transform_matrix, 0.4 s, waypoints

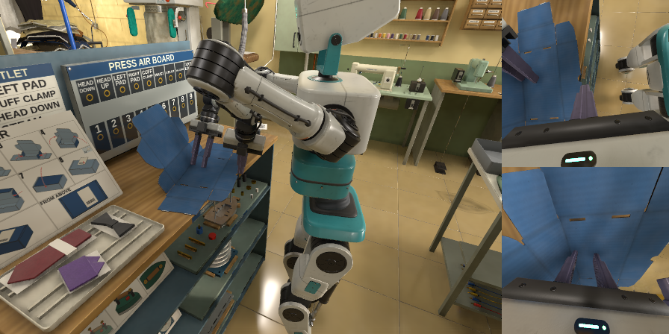R 498 -39 19, 12 47 -88, -97 23 -1, 39. L 313 21 48, 14 -33 -93, -99 -3 -14, 0. Base. Camera 142 832 525, 14 -86 -49, -98 -18 3
right matrix: -0.201 -0.972 0.119 0.498 -0.853 0.234 0.467 -0.039 -0.482 -0.008 -0.876 0.019; gripper: 0.039
left matrix: -0.021 -0.990 0.142 0.313 -0.942 -0.027 -0.334 0.021 0.335 -0.141 -0.932 0.048; gripper: 0.000
base: 0.000 0.000 0.000

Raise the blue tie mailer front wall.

right matrix: -0.205 -0.972 0.111 0.498 -0.858 0.233 0.457 -0.040 -0.471 -0.002 -0.882 0.010; gripper: 0.041
left matrix: -0.029 -0.990 0.136 0.308 -0.959 -0.011 -0.282 0.013 0.281 -0.139 -0.950 0.028
